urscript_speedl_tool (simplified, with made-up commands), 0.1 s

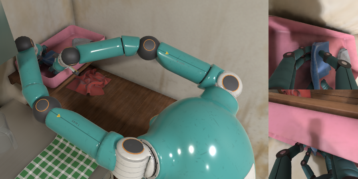R -344 767 975, -48 66 59, -48 37 -80, 17, tips 0 -23 145, 12 12 147, -12 12 146. L -426 762 1017, -7 75 66, 54 -53 66, 16, tips 0 23 144, 12 -10 146, -12 -9 145. Base. Camera 1848, 1 68 73, 100 -2 0

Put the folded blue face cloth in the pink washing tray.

right: speedl(in_tool([0.002, -0.012, 0.009, 0.00, 0.00, 0.00]), a=5)
right: rq_move(172)
right: set_thumb([0.000, 0.000, 0.000])
right: set_index([0.000, 0.000, 0.000])
right: set_middle([0.000, 0.015, 0.001])
left: speedl(in_tool([-0.003, 0.019, 0.001, 0.00, 0.00, 0.00]), a=5)
left: rq_move(176)
left: set_thumb([0.000, 0.000, 0.000])
left: set_index([0.000, -0.034, -0.008])
left: set_middle([0.000, -0.034, 0.003])
set_base([0.000, 0.000, 0.00])
